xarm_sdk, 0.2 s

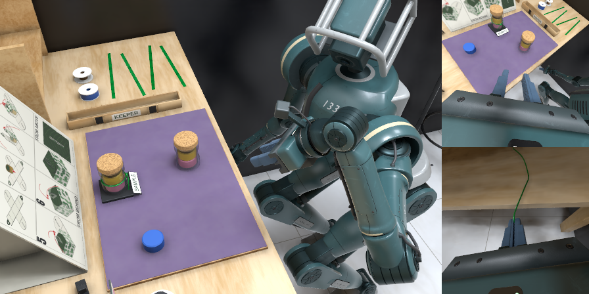R 362 -395 236, 75 15 -64, 21 -98 2, 1. L 390 262 1041, 48 -57 -66, -76 -65 0, 30. Base. Camera 659 910 1714, -20 -71 -68, -95 30 -3
right.set_servo_cartesian([361.5, -395.2, 235.7, 178.6, -50.0, 13.2])
right.set_gripper_position(6)
left.set_servo_cartesian([390.2, 262.3, 1040.8, -179.9, -48.3, -49.8])
left.set_gripper_position(228)
base.move(0.0, 0.0, 0.0)

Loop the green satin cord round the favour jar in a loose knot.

right.set_servo_cartesian([339.3, -386.2, 241.9, 178.8, -48.5, 21.6])
right.set_gripper_position(3)
left.set_servo_cartesian([390.1, 262.3, 1041.0, -179.8, -48.3, -49.8])
base.move(-0.2, 0.1, 0.0)
